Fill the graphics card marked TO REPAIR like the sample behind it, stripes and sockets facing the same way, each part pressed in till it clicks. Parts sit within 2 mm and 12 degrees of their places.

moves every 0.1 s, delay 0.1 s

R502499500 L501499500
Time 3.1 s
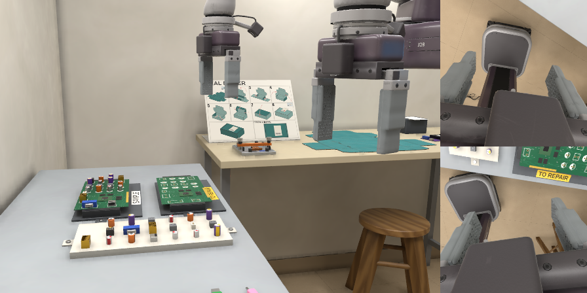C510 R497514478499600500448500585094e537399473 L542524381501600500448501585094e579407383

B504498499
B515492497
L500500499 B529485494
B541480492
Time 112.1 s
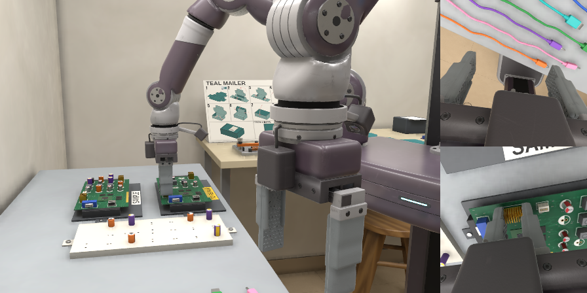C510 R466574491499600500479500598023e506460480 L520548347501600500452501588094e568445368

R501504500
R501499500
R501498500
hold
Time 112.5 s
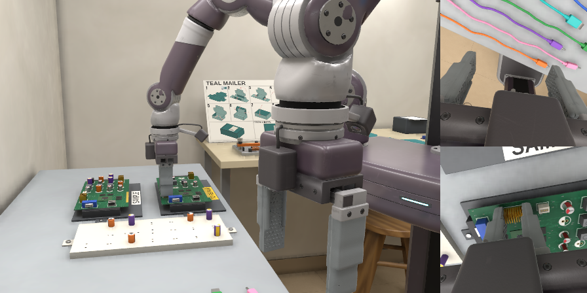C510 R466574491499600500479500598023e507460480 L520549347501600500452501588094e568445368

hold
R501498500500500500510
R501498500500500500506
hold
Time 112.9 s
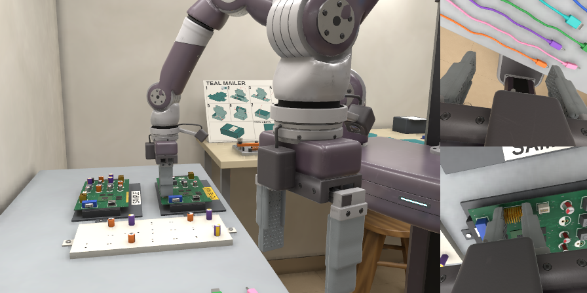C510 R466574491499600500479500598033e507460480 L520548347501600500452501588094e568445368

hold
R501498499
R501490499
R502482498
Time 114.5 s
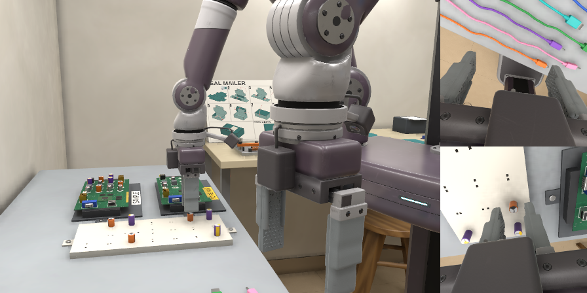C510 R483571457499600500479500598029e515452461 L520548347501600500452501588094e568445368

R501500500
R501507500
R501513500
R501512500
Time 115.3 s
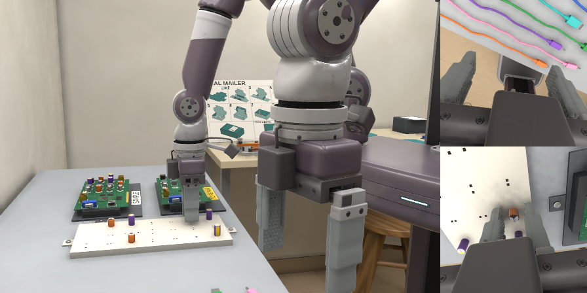C510 R483576457499600500479500598029e512455460 L520548347501600500452501588094e568445368

hold
R501499500500500501471
hold
hold
hold
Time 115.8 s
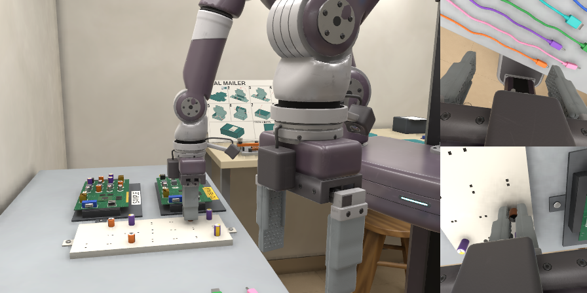C510 R483576457499600500479500598011e512455460 L520548347501600500452501588094e568445368

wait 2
R501490500
R501481502500498500500
R501477512500491500500
R500478525500482499500
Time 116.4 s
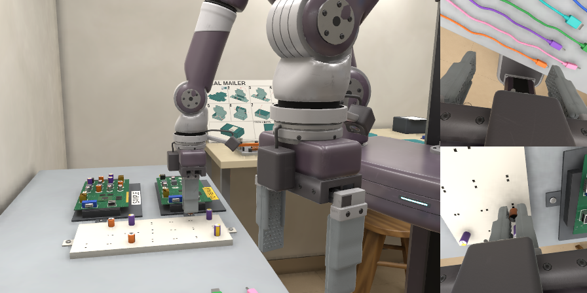C510 R483570459498600500473500596011e516451462 L520548347501600500452501588094e568445368

R499484540500471499500
R498491553501462500500
R499496561501456500500
R499499564501453500500
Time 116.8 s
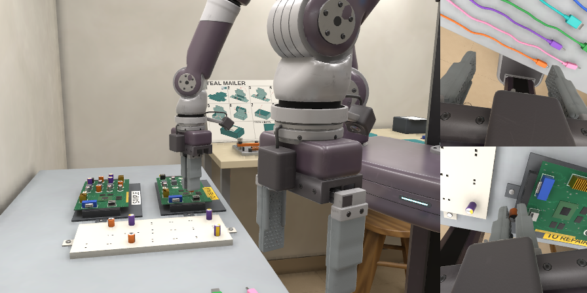C510 R482565480499600498428500569011e519449474 L520548347501600500452501588094e568445368

R499500565501452500500
R499500564502453501500
R499501558502458501500
R499503550502464500500
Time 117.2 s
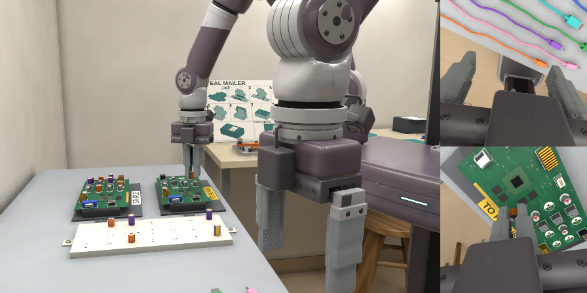C510 R481566507499600499400499508011e518452488 L520548347501600500452501588094e568446368

R500509537502473500500
R500512524501482501500
R500508512501491501500
hold
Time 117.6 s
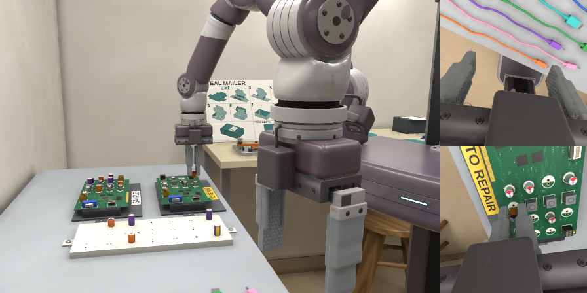C510 R481570519499600500402499479011e516456495 L520548347501600500452501588094e568445368

hold
R502499499500500500500
R501500500
R501504500
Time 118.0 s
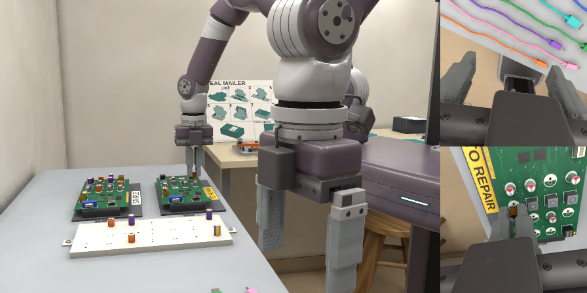C510 R481570519499600500402499479011e516457495 L520548347501600500452501588094e568445368

R501507499
R501508499
R501506500
R501503500
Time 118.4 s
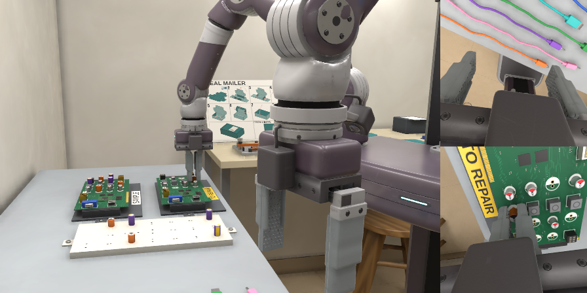C510 R481574518499600500402499479011e515459496 L520548347501600500452501588094e568445368

hold
hold
R501505500
R501508500
R501504500
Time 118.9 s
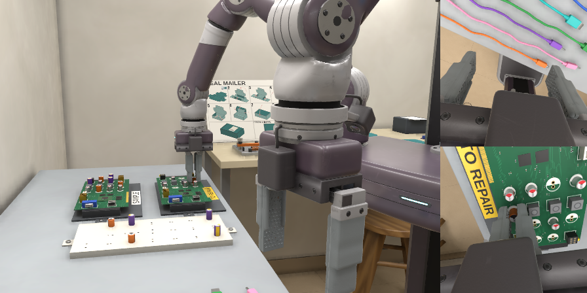C510 R481574518499600500402499479011e514459497 L520548347501600500452501588094e568445368

R501500500
R501499500
hold
hold
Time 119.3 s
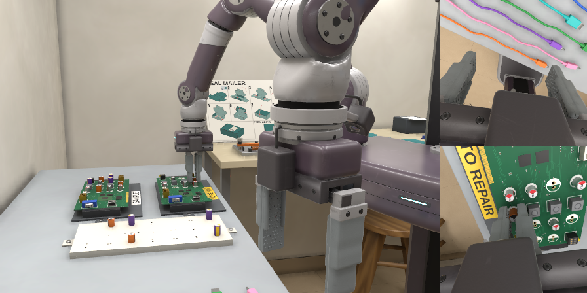C510 R481574518499600500402499479011e515459496 L520548347501600500452501588094e568446368

R501499500500500500510
R501499500500500500504
hold
hold
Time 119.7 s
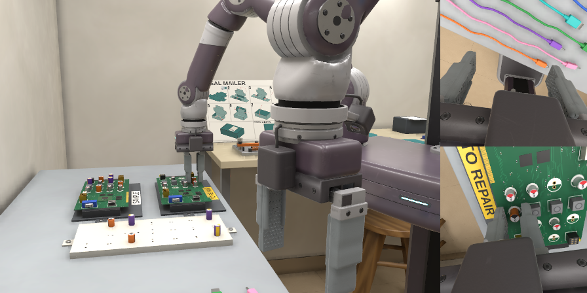C510 R481574519499600500402499479015e514459496 L520548347501600500452501588094e568446368

R501493499
R502484499
R499483494
R493489483
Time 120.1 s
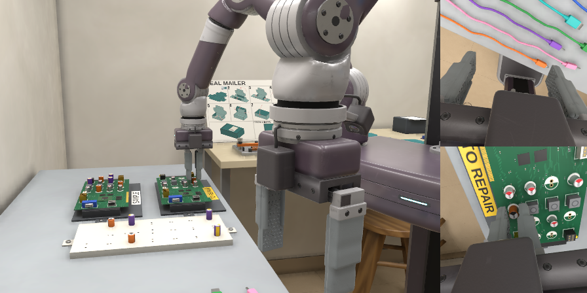C510 R481570518499600500402499479015e516456494 L520548347501600500452501588094e568445368

R485494469
R478496457
R473498448
R471499443
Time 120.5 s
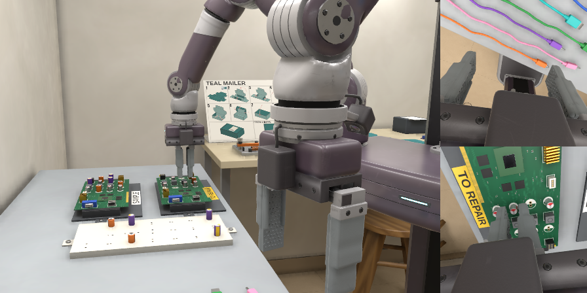C510 R473568503500600500402500479015e512455484 L520548347501600500452501588094e568445368

R470499440
R469498440
R469499440
R469499440
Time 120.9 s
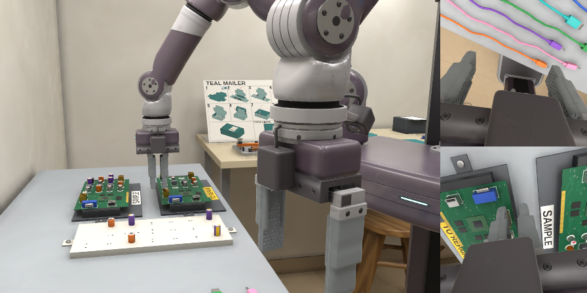C510 R459568478500600501402500479015e504459470 L520548347501600500452501588094e568445368

R471499443
R475501450
R480504461
R486508473
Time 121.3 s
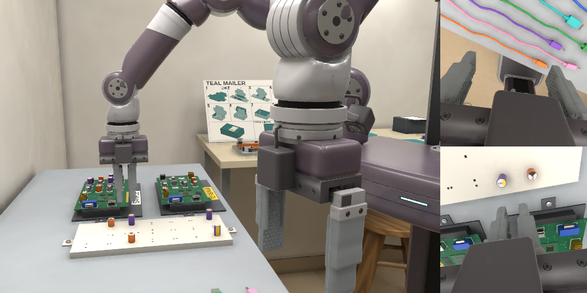C510 R447568455500600500402500479015e498465459 L520548347501600500452501588094e568445368

R492508484
R497504493
hold
hold
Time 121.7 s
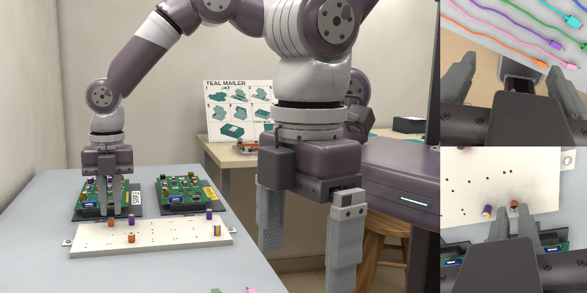C510 R444571449500600500402500479015e496468457 L520548347501600500452501588094e568445368

R501498500500500500505
hold
hold
hold
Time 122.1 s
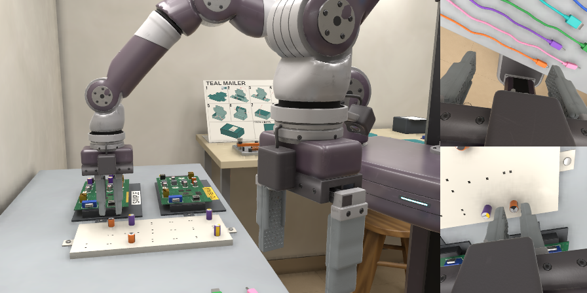C510 R444571449500600500402500479020e496468457 L520548347501600500452501588094e568445368

R501501500
R501507500
R501512500
R501512500
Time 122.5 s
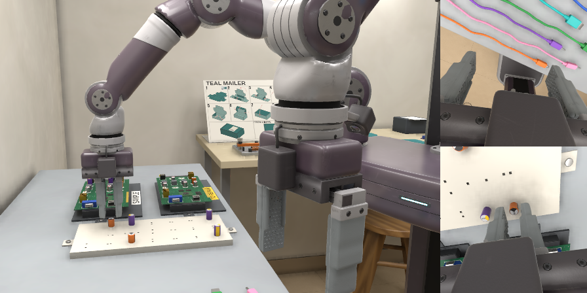C510 R444574449500600500402500479020e495470456 L520548347501600500452501588094e568445368

R501508500
R501503500
hold
hold
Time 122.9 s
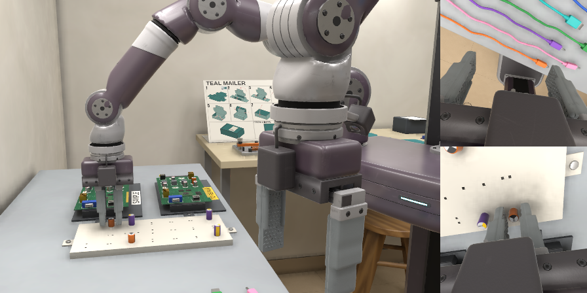C510 R444576449500600500402500479020e494471456 L520548347501600500452501588094e568445368

R501499500500500500480
hold
hold
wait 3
R501490500
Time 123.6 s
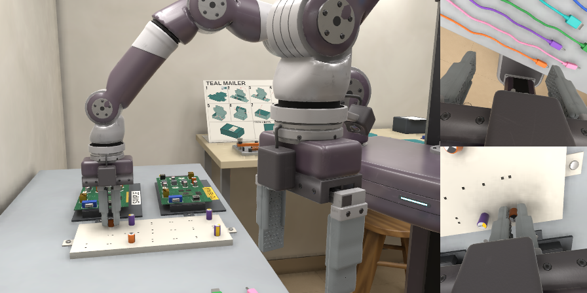C510 R444576449500600500402500479011e494471456 L520548347501600500452501588094e568445368

R502481502
R507476512
R512477525
R518483540500500500500
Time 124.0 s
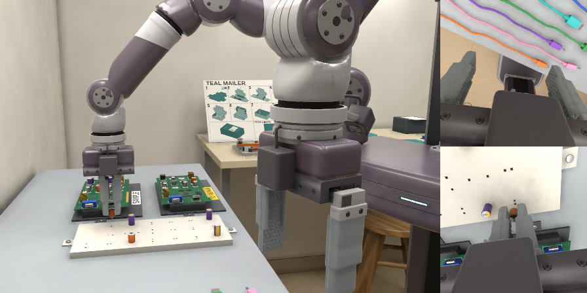C510 R445569452499600499402499479011e499464460 L520548347501600500452501588094e568445368

R523491552
R526496559
R527498562
R528499563
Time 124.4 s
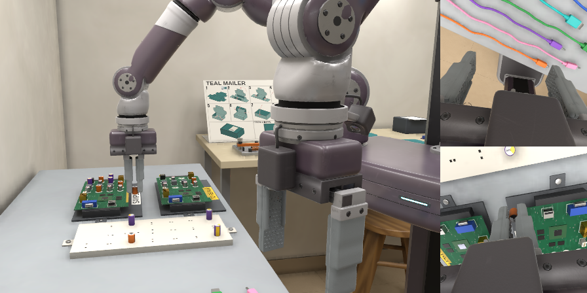C510 R455565475499600499402499479011e505458473 L520548347501600500452501588094e568445368

R528500562
R526501556
R522503548
R516508535
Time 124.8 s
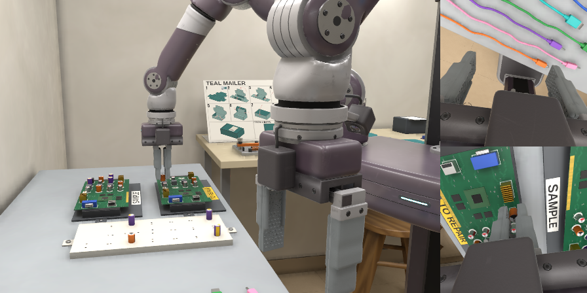C510 R466566500499600499402499479011e511457486 L520548347501600500452501588094e568445368

R510512523
R506509512
hold
hold
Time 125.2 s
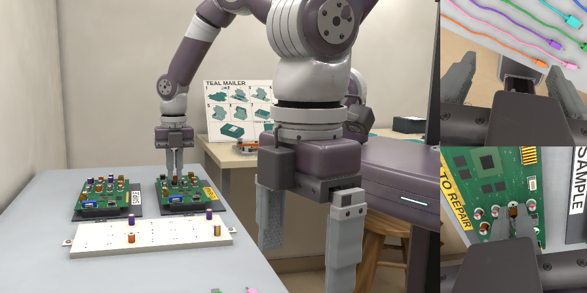C510 R470570509500600500402500479011e510459490 L520548347501600500452501588094e568446368

hold
hold
R500503500
R500507500
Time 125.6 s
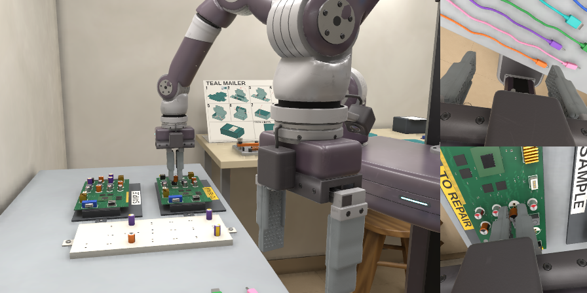C510 R470570509500600500402500479011e510459490 L520548347501600500452501588094e568445368

R501508500
R501508500
R501508500
R501508500
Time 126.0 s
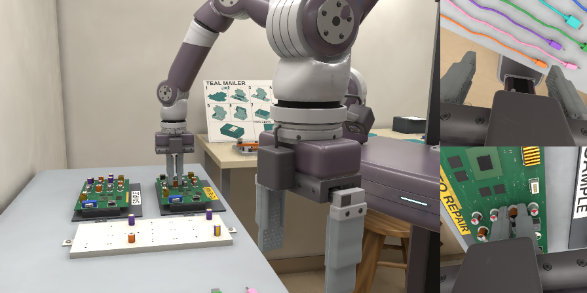C510 R470574509500600500402500479011e508461491 L520548347501600500452501588094e568445368

R501504500
R501500500
R501499500
hold
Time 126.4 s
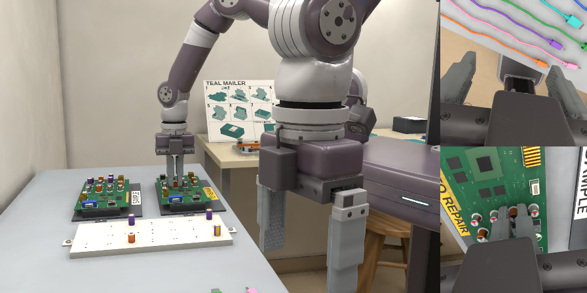C510 R470574509499600500402500479011e509461491 L520549347501600500452501588094e568446368

hold
R501498500500500500510
R501498500500500500508
hold
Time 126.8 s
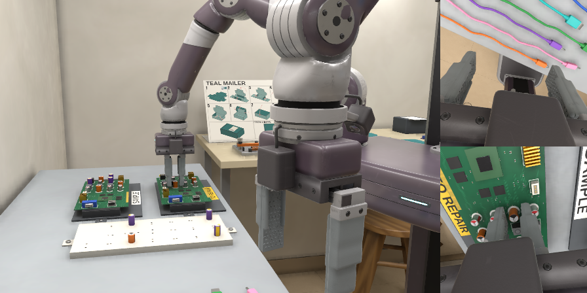C510 R470574509500600500402500479019e509461491 L520548347501600500452501588094e568446368

hold
R501498500
R501490500
R501482497
R500485486
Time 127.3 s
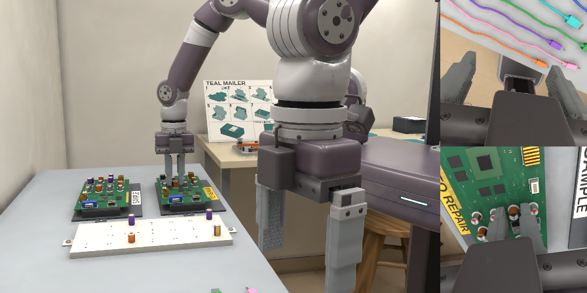C510 R469571509499600500402499479019e510459490 L520548347501600500452501588094e568445368

R498491473
R495496458
R493497446
R492498437
